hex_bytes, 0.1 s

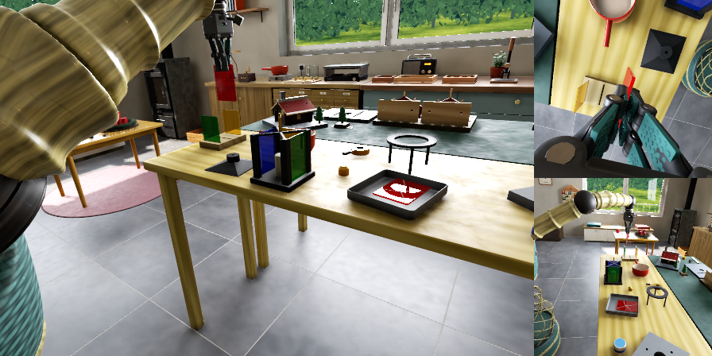R -144 46 1064, 1 100 1, -60 1 -80, 3. Camera 334, -3 38 92, 100 7 0

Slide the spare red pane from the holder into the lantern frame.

9278A77D1800800801FFF
